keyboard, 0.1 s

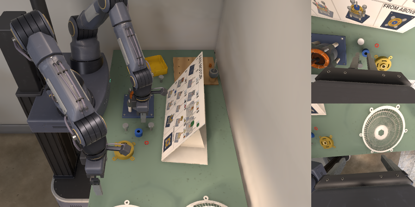R -171 830 485, 0 100 0, 0 0 -100, 110. L -55 986 853, 0 100 -1, 0 -1 -100, 23. Base. Camera 1086, 0 73 69, 100 0 0

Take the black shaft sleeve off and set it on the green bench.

L> a5 r16 w24
